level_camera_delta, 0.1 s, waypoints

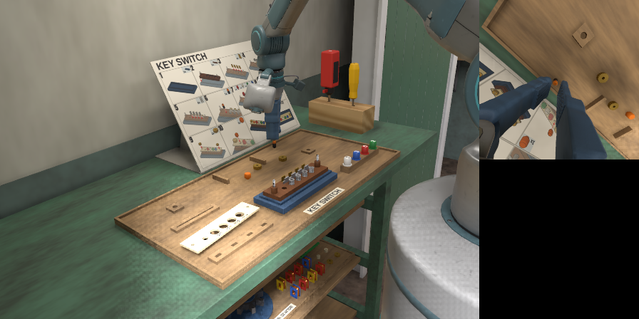R 65 393 1057, 0 100 -1, -22 -1 -97, 15. Camera 442, -2 40 92, 100 6 0

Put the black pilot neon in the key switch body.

R500508500501501499500
